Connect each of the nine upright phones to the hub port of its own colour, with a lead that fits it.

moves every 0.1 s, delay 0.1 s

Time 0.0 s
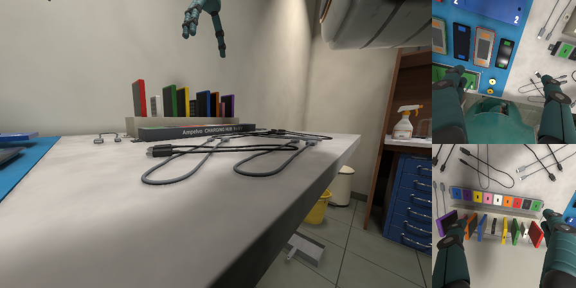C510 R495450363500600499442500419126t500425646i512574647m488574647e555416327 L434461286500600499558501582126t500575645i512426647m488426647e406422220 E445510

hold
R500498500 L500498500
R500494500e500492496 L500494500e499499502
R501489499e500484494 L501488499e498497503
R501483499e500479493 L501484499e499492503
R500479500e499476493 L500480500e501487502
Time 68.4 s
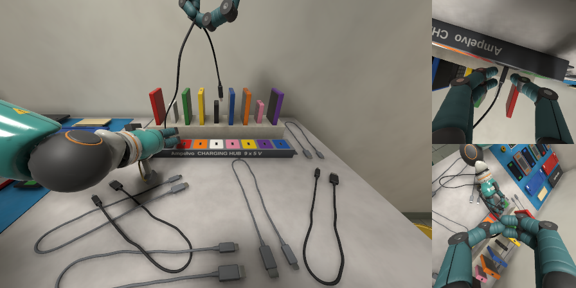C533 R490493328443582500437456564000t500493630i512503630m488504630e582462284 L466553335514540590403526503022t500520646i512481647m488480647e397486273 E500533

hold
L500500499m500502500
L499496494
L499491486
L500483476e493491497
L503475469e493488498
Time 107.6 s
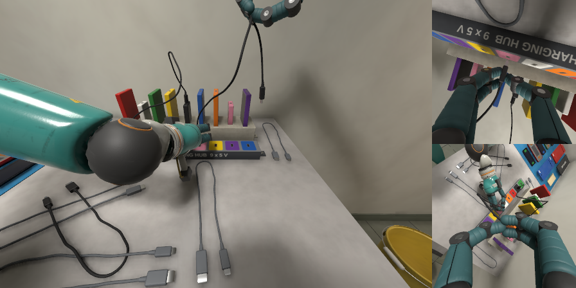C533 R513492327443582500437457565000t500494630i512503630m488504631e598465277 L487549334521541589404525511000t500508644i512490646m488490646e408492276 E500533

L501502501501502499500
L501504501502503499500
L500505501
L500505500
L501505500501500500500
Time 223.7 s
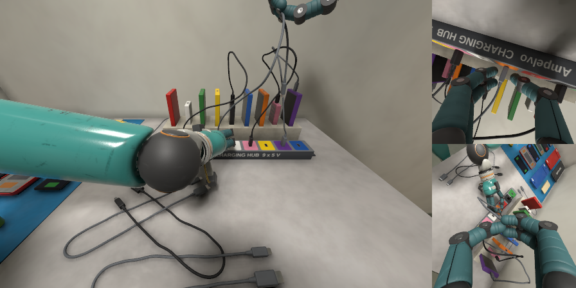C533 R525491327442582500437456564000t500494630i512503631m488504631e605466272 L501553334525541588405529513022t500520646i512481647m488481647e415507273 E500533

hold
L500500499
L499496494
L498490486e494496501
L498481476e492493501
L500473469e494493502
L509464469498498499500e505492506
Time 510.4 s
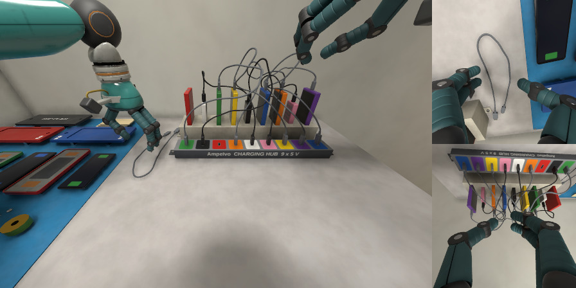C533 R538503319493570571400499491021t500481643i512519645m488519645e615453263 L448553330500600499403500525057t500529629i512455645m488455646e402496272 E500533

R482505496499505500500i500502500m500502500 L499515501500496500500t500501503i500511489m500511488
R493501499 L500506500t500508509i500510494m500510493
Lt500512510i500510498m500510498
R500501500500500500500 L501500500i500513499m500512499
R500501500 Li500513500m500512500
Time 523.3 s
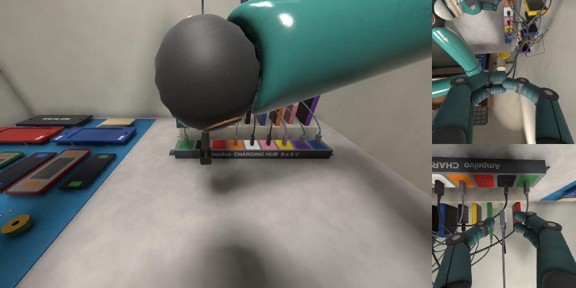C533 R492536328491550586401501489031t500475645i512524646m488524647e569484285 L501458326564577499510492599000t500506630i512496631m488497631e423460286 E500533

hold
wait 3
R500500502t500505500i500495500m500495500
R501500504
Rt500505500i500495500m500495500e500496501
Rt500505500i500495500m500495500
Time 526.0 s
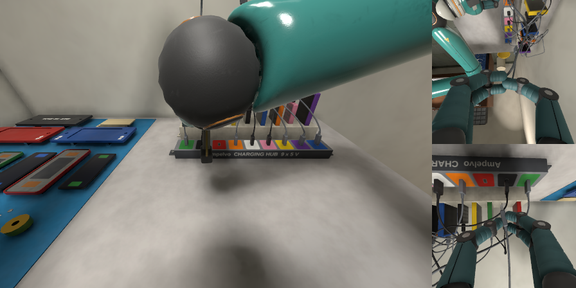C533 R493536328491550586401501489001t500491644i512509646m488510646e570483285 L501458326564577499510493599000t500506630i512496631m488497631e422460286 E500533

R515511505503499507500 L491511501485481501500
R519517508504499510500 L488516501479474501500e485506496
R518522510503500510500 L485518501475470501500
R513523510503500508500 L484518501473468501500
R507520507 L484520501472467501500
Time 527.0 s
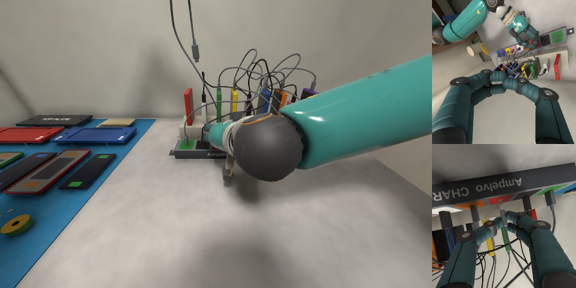C533 R502549334481542589402484487001t500491644i512509646m488510646e582494279 L488475327561579500427556539000t500506630i512496631m488497631e408469281 E500533

L484520501474466502500e484503492
L485519501474466501500
L485517500476467501500
L486518501477469501500
L490513501483476500500
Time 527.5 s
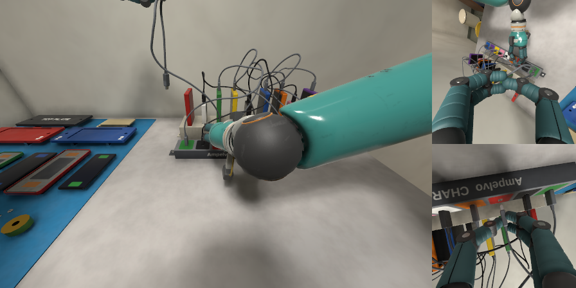C533 R502549334482542589402484487001t500491644i512509646m488510646e582494279 L479486327558581500424554463000t500506630i512496631m488497631e401472277 E500533

L493509501489484500500
L497504500495492501500
hold
L500499500500500500500
hold
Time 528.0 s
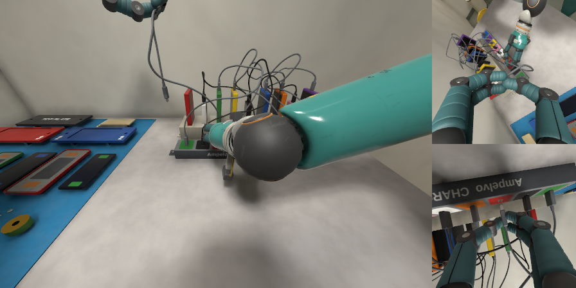C533 R502549334482542589402484487001t500491644i512509646m488510646e582494279 L476490327557582500437544436000t500506630i512496631m488497631e398473276 E500533

hold
hold
hold
hold
R500501499499500499500
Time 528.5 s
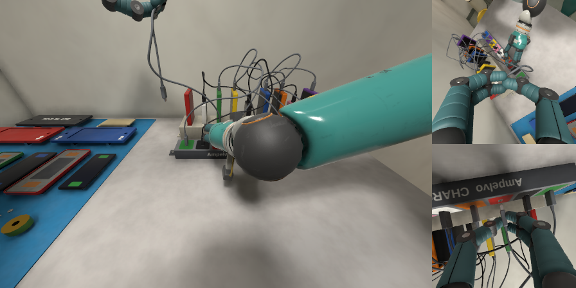C533 R502549334482542589402484487001t500491644i512509646m488510646e582494279 L476490327558582500437544436000t500506630i512496631m488497631e398473276 E500533

R499503499498500499500
R499505500
R500506500
R500507500e497501501
R500506500
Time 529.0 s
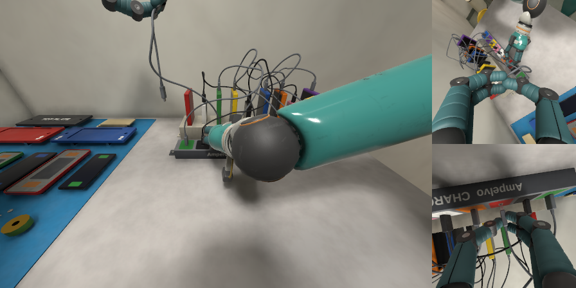C533 R502550334482543588402485487001t500491644i512509646m488510646e581495279 L476490327558582500437544436000t500506630i512496631m488497631e398473276 E500533

Rt500525485i500479490m500478489
Rt500528482i500476488m500475487
Rt500531479i500474486m500473485
Rt500532478i500473485m500472484
hold
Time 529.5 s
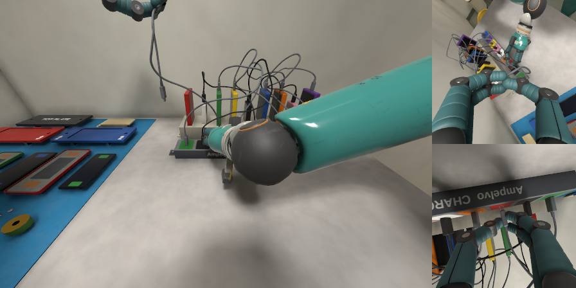C533 R502551334482543588402484487001t500491644i512509646m488510646e581494279 L476490327558582500437544436000t500506630i512496631m488497631e398473276 E500533

R501503500
L500500500
hold
hold
hold
R501507500
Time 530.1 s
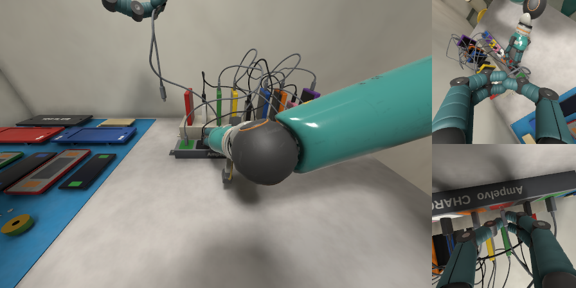C533 R502551334482543588402484487001t500492644i512509646m488510646e581494279 L476490327558582500437544436000t500506630i512496631m488497631e398473276 E500533

R501510500
R502514499
R502515499
R502515500
R502510500
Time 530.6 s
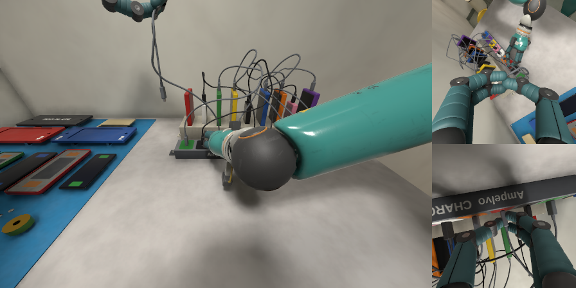C533 R502553334482542589402484487001t500492643i512509646m488510646e580496279 L476490327558582500437544436000t500506630i512496631m488497631e398473276 E500533

R501506500
R501501500
R501500500
L500498500500500500500
hold
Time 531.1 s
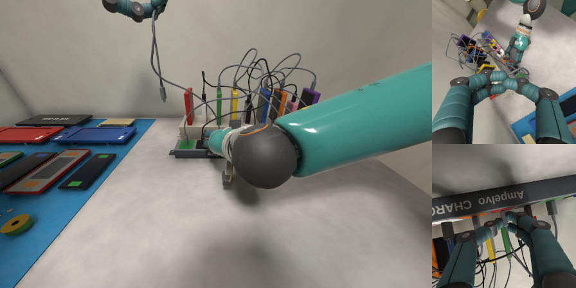C533 R502553334482543588402484487001t500492643i512509646m488510646e581496279 L476490327558582500437544436000t500506630i512496631m488497631e398473276 E500533

hold
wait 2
Rt500523486i500480490m500480489
Rt500505497i500496497m500495497
Rt500491502i500507500m500506500
Rt500489502i500508500m500507500
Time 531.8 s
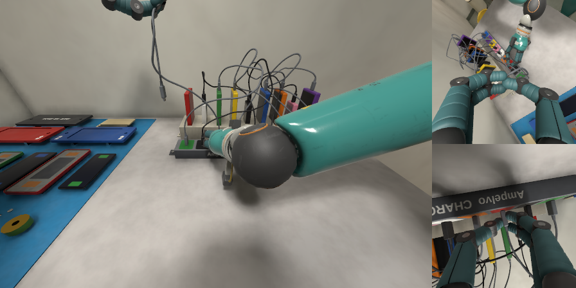C533 R502553334482543588402484487002t500492644i512510646m488511646e581496279 L476489327558582500437544436000t500506630i512496631m488497631e398473276 E500533

Rt500488502i500508501m500507500
Rt500494501i500504501
Rt500499500m500501500
hold
Ri500499500
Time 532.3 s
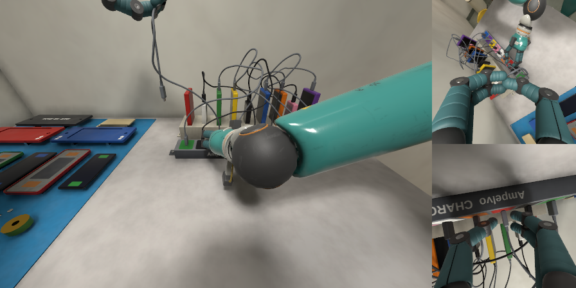C533 R502553334482543588402485488021t500481645i512519647m488518646e581496279 L476489327558582500437544436000t500506630i512496631m488497631e398473276 E500533

R500500499
R501496493
R502490485
R500480475e504491502
R497471469500501500500
R490463470498502501500
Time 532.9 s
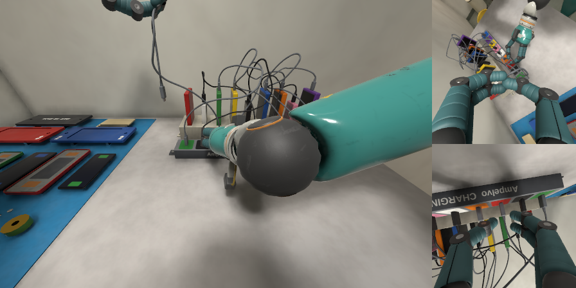C533 R502546326482543588402484487020t500481645i512518647m488518646e583494279 L476489327558582500437544436000t500506630i512496631m488497631e398473276 E500533

R481459474496504503500
R473456480493506506500e473488510
R468456485491509508500e465487511
R466455490490511509500
R466456492489511509500
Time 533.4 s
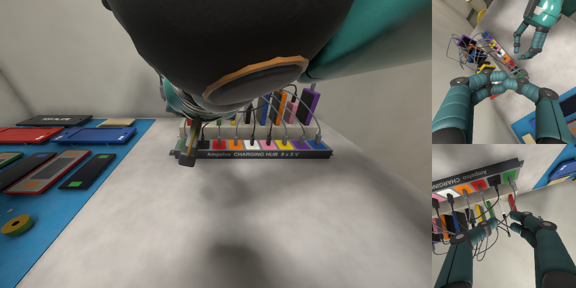C533 R490524315487552585403474501020t500481645i512518647m488518646e573488283 L476489327558582500437544436000t500506630i512496631m488497631e398473276 E500533

R469456496490511509500
R474458501491511508500e465483504
R483468504493509506500e477478504
R491479505496506504500e489477503
R497490504e497485502
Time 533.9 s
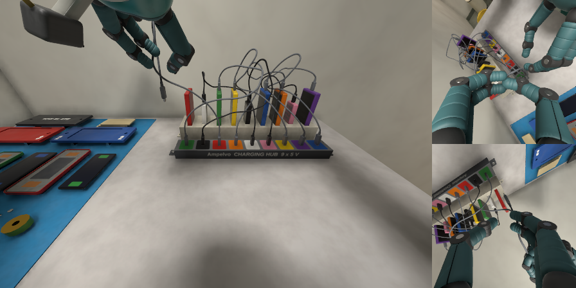C533 R477504314494564577410464524020t500481645i512518647m488518646e553479286 L476490327558582500437544436000t500506630i512496631m488497631e398473276 E500533

R499496502500500501500
hold
hold
hold
hold
hold
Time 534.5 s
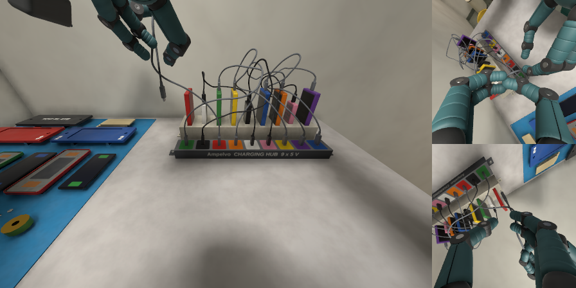C533 R477502315494564576411462525020t500481645i512518647m488518646e553475287 L476490327558582500437544436000t500506630i512496631m488497631e398473276 E500533

R498506501499502500500t500494500i500506500m500506500e497499500
R495512502498503500500e493497500
R491519507498505500500e489497499
R490525513497507500500e485503498
R492526519496508499500
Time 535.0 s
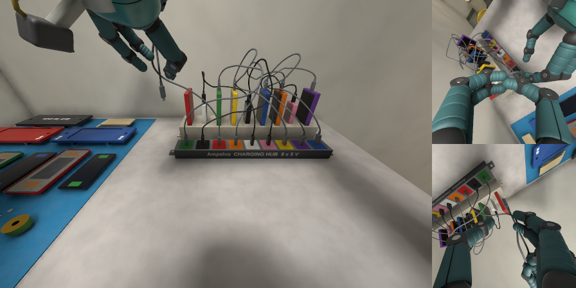C533 R474508317499566575412463531031t500475645i512523647m488523646e550475287 L476489327558582500437544436000t500506630i512496631m488497631e398473276 E500533

R494524521496507499500
R497515518497505500500
R499509514498503500500
R500503507
R500501502
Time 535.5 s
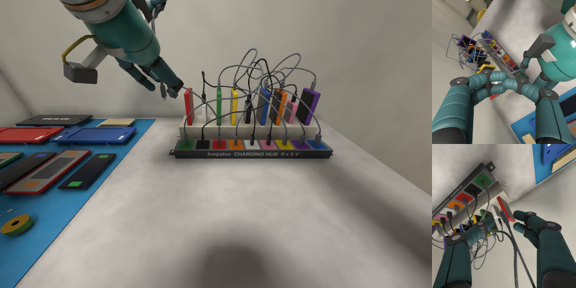C533 R472517326507570571416466541032t500475645i512524647m488524646e543478285 L476489327558582500437544436000t500506630i512496631m488497631e398473276 E500533

hold
hold
hold
hold
hold
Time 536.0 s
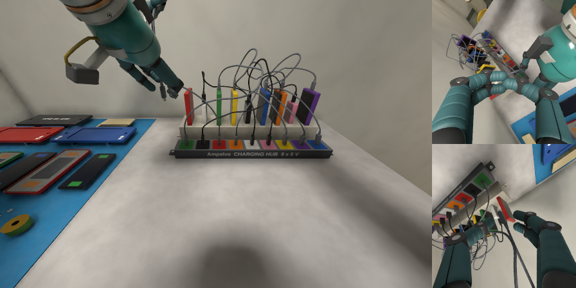C533 R472517326507570571415466541032t500475645i512524647m488524646e544478285 L476489327558582500437544436000t500506630i512496631m488497631e398473276 E500533

hold
R501499500t500505500i500495500m500496500
R501498500500501500500
R500498500t500505500i500495500m500496500
Rt500505500i500494500m500496500
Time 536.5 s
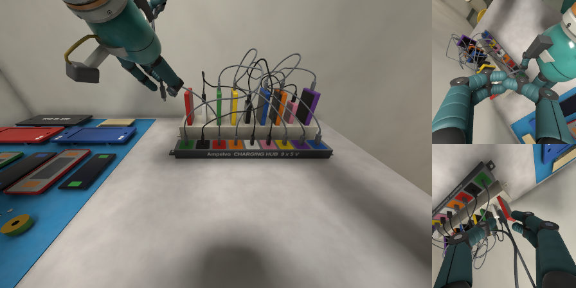C533 R473517326507570571416466542024t500479645i512520647m488521646e544478285 L476490327558582500437544436000t500506630i512496631m488497631e398473276 E500533

Rt500505500i500495500m500496500
Rt500505500i500494500m500496500
Rt500505500i500494500m500496500
Rt500505500i500494500m500496500
Rt500505500i500494500m500496500
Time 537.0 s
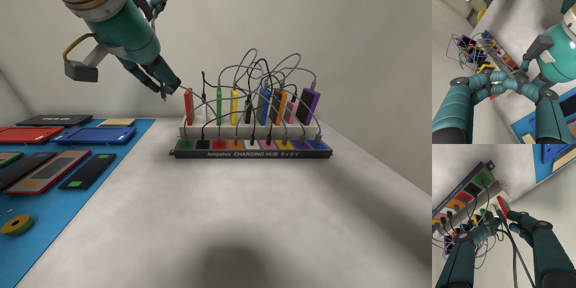C533 R472517326507570571416466542010t500486645i512512647m488515646e543478285 L476490327558582500437544436000t500506630i512496631m488497631e398473276 E500533

Rt500505500i500494499m500496500
Rt500505500i500495499m500496500
Rt500500499i500499499m500496500
Rt500499499m500496500
Rm500496500
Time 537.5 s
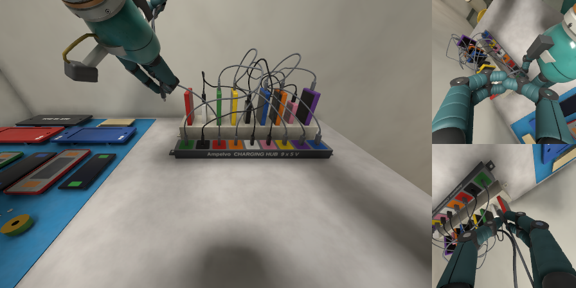C533 R472517326507570571416466542002t500490646i512509647m488509646e543478285 L476490327558582500437544436000t500506630i512496631m488497631e398473276 E500533

Rm500495500
Rt500506497i500495498m500497498
Rt500518491i500486494m500489494
Rt500528484i500477488m500481489
Rt500528482i500475486m500482489
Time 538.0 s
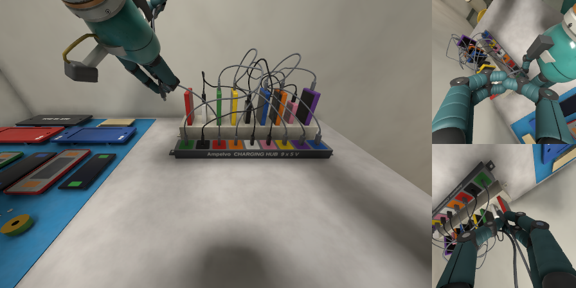C533 R472517326507570571416466542000t500493644i512508646m488502644e543478285 L476489327558582500437544436000t500506630i512496631m488497631e398473276 E500533

hold
Ri500474486
Lm500506496
Rm500486492 Lt500497496i500502497m500502497
Lt500505498i500494499m500494499
Lt500510500i500489500m500488500
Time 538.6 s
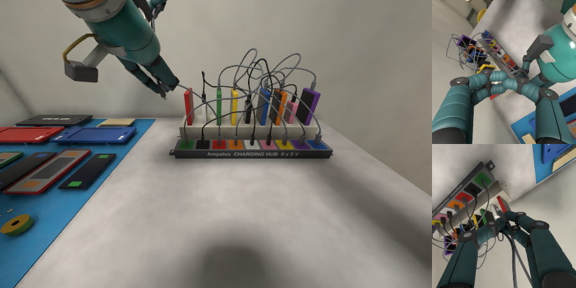C533 R472517326507570571416466542000t500494643i512508646m488499642e543478285 L476489327558582500437544436000t500506630i512496631m488497630e398473276 E500533

Lt500511502i500488501m500487501
Lt500507501m500492501
hold
hold
hold
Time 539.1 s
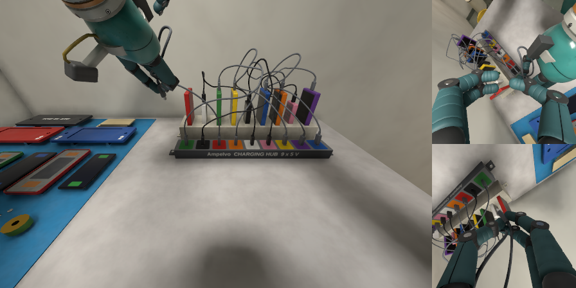C533 R472517326507570571416466542000t500495643i512508647m488498642e543478285 L476490327558582500437544436015t500517629i512484630m488484630e398473276 E500533

hold
L499499500
L495495500501501500500
R500500501 L489489500502503501500
R501499505500499501500 L483483499506509503500
R503497512501499502500 L479479498511517505500
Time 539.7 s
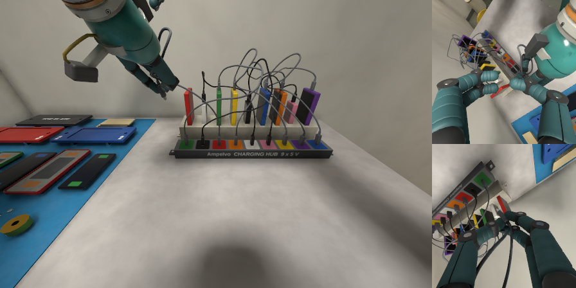C533 R472517326507570571416466542000t500495643i512508647m488498642e543478285 L474487327557582500436545438016t500517629i512484630m488484630e397472275 E500533

R507496521501499504500 L479480497515524508500
R508494529500498506500 L479483495518530509500
R511493538500497507500 L480487492518533510500
R511493543501496507500 L480489490517534510500e493481494
R510496545501497507500 L480492488516534510500e489479491
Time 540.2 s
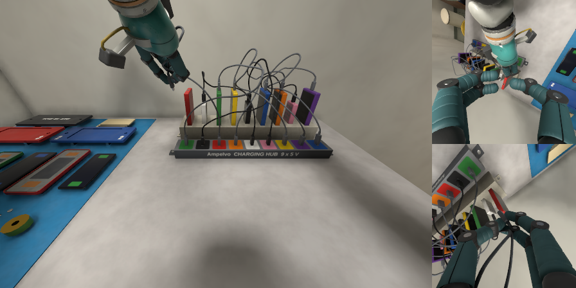C533 R476514339499570572418459539000t500495643i512508647m488498642e550477286 L462478325546589500412545486016t500517629i512484630m488484630e396465275 E500533

R509499543501498506500 L480493486515535510500e487478488
R506506535501498504500 L481496485513534510500e487479487
R504509527 L482496486511532509500e488481487
R502511517500499501500 L486498489508525507500e491485490
R500510509 L491498493505517504500e494488492
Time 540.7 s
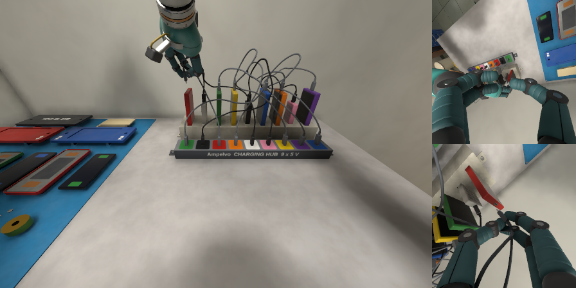C533 R480515359491568572420452535000t500495643i512508647m488497641e554478286 L451475318530596500418525551016t500517629i512484630m488484630e389454269 E500533

L496498497502508502500e497493496
R500501500 L499499499e500497499
hold
hold
L500501500500500500500
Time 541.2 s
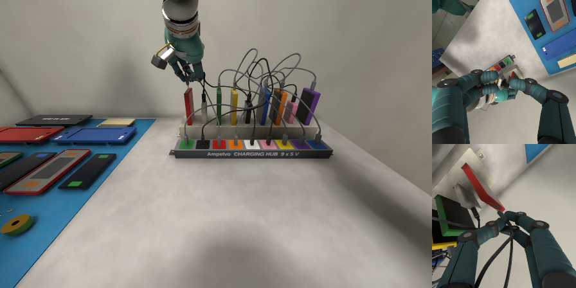C533 R480518362490569572420451535000t500495642i512508647m488497641e553479286 L449474316526597500426520564016t500517629i512484630m488484630e388450266 E500533

hold
hold
hold
hold
R500501501498500503500
R501502503497499506500
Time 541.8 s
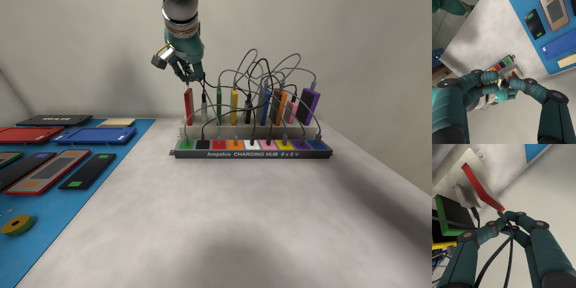C533 R480518361490569572420451535000t500495642i512508647m488497641e553480286 L449475316526597500426520564016t500517629i512484630m488484630e388450266 E500533

R502502503496499507500
R501502502496498506500
R501502502497499504500
R500504501
R500504500
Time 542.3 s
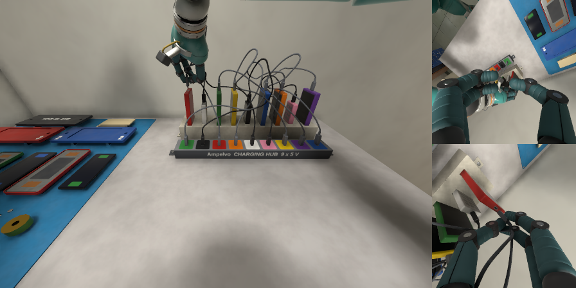C533 R480519363481572567425446537000t500495642i512509647m488497641e556481286 L449475316526597500426520564016t500517629i512484630m488484630e388450266 E500533

R500504500
R501504500501498501500
R502505500
R502505500500498501500
hold
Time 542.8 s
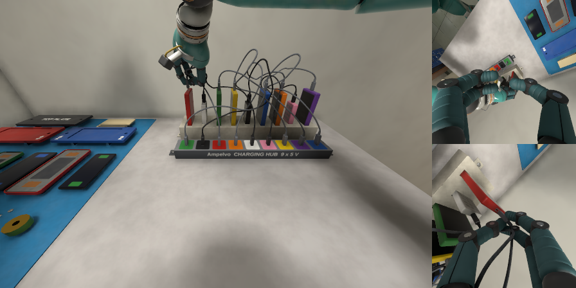C533 R480521363479571568425444535000t500496642i512509647m488497641e557483286 L449475316526597500426520564016t500517629i512484630m488484630e388450267 E500533

hold
hold
hold
hold
hold
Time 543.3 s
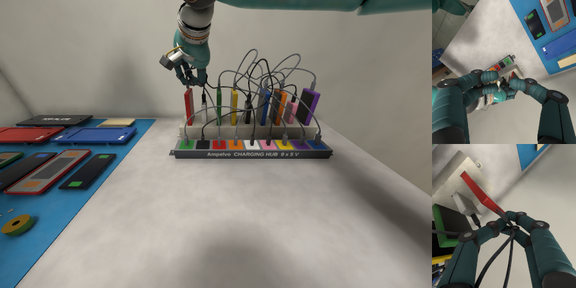C533 R480521363478571567425444534000t500496642i512509647m488497641e558483286 L449475316526597500426520564016t500517629i512484630m488484630e388450267 E500533

R502507501499499501500t500526482i500470483m500485491
R503510501499498502500t500527481
R504513501500498502500i500469482m500484490
R505515501500498502500 L500500501
R505517501499497503500
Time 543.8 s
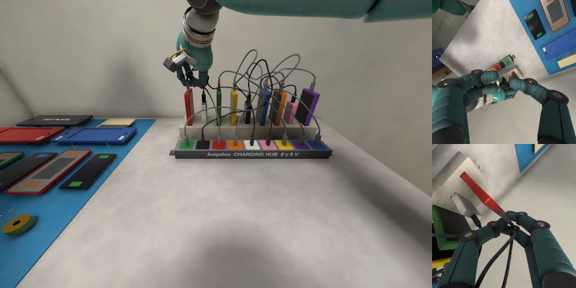C533 R481522363473569567426441532000t500498641i512511647m488497641e560485286 L449475316526597500426520564016t500517629i512484630m488484630e388451267 E500533

R505518501499497502500
hold
R502513501
R499506501498503497500
R497497501498505495500e487489503
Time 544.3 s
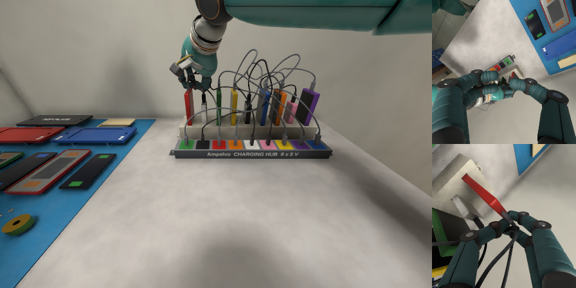C533 R482524363469568566427438530000t500501640i512513648m488497641e564487285 L449475316526597500426520564016t500517629i512484630m488484630e388451267 E500533

R497496501
R499497501500502498500
hold
hold
hold
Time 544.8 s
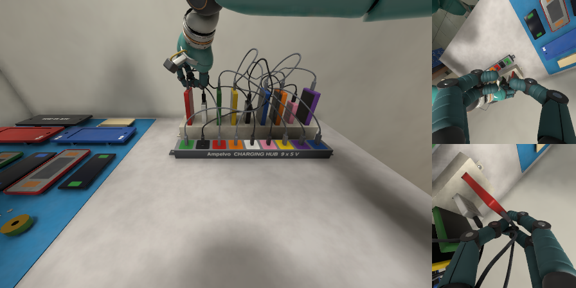C533 R481523363475571566426442534000t500500640i512512648m488496641e560484286 L449474316526597500426520564016t500517629i512484630m488484630e388450266 E500533

hold
hold
Rt500519487i500470484m500490494
Rt500500498i500488493m500507501
Rt500477504i500511498m500527505
Rt500470505i500519499m500533506
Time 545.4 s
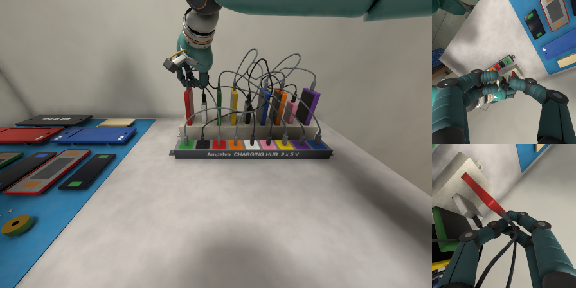C533 R481523363475570567426442534000t500498640i512512647m488498641e560484285 L449474316526597500426520564016t500517629i512484630m488484630e388450266 E500533

Rt500471506i500521500m500532506
Rt500485502i500513501
Ri500504500m500506500
hold
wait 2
R501497497
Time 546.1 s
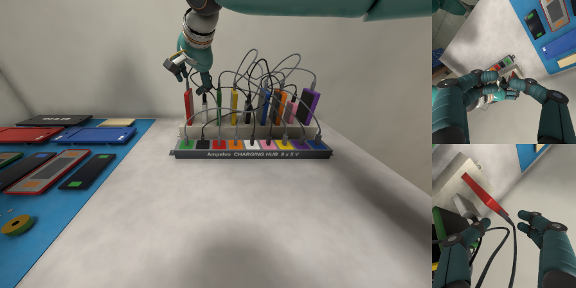C533 R481523363475570567426442534046t500468646i512531647m488531647e560484285 L449474316526597500426520564016t500517629i512484630m488484630e388450266 E500533

R503490491
R506481480501499499500
R510472467501499498500
R510472454502495494500
R508480444505489488500e524485499
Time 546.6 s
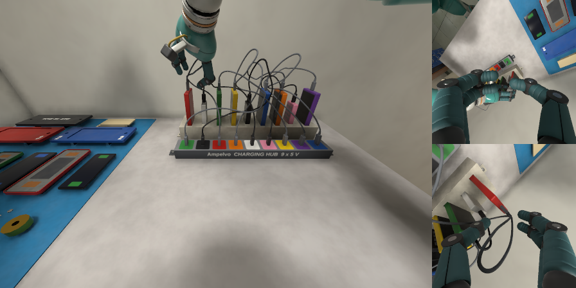C533 R484513352475570567424443532046t500468646i512531647m488531647e569480285 L449474316526597500426520564016t500517629i512484630m488484630e388450266 E500533

R509489440509483481500e522482499
R514494440512479475500e520479499
R523497448512477472500e523476497
R534495460512477471500
R538493475510480475500
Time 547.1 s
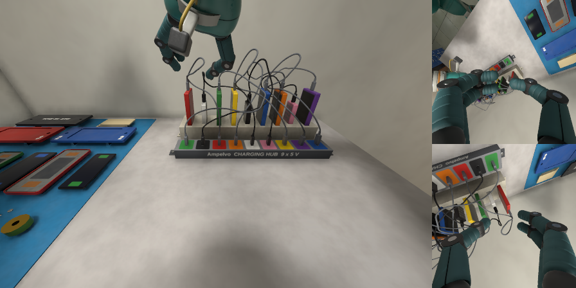C533 R491508325478566571405470498046t500468646i512531647m488531647e579472285 L449475316526597500426520564016t500517629i512484630m488484630e388450267 E500533

R532495487507486481500
R520497496504492488500
R508499499
hold
hold
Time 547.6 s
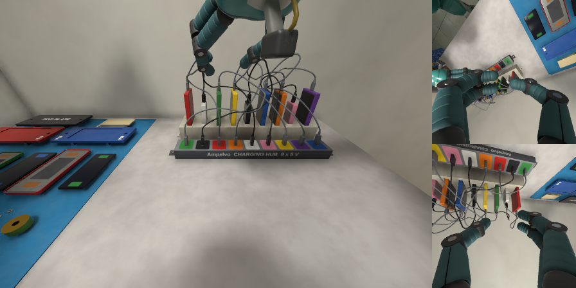C533 R504506317480564574403500474046t500468646i512531647m488531647e591464281 L449475316526597500426520564016t500517629i512484630m488484630e388450266 E500533

hold
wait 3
R504503500t500509500i500492500m500492500
R510508499501502500500t500504499i500497499m500497499
R519515499502504500500t500516495i500487497m500488497
R526520498503505500500t500505500i500495500m500496500
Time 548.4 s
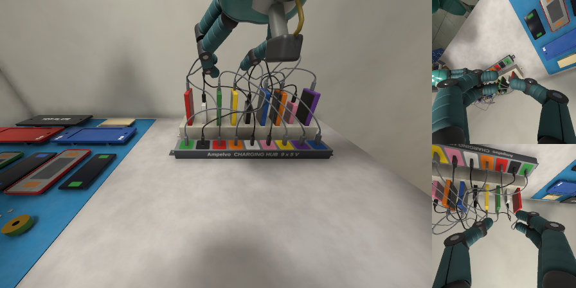C533 R506507317481564575403500475037t500473645i512527646m488527646e592465280 L449475316526597500426520564016t500517629i512484630m488484630e388450266 E500533

R533525498504506501500
R538529497504507501500t500499502i500498501m500498501
R540531497504507501500t500509497i500493498m500493498
R539531498505507500500t500522490i500483494m500483494e525517481
R539532500505507500500t500502500i500499500m500499500e523517481
